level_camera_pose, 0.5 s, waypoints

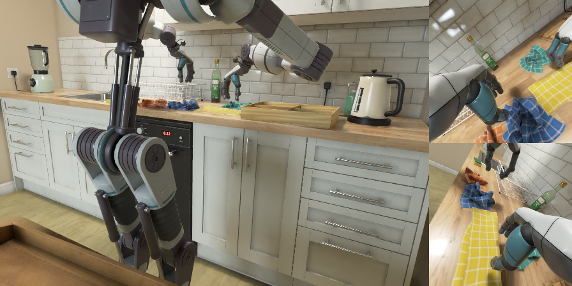R 95 132 1505, 0 100 0, -57 0 82, 70, tips 21 13 153, 30 103 155, 5 103 155. L -165 52 1616, -1 100 1, -54 1 -84, 45, tips 22 -25 153, 30 -91 154, 6 -91 155. Base. Camera 1128, 1 25 97, 100 -3 0
R524533626500600500443500582070t500500500i500500500m500500500 L459513654499600501446501416045t500500500i500500500m500500500 B500500500

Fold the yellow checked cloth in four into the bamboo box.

R512542629500600500412500548070 L452511653499600501432500427046
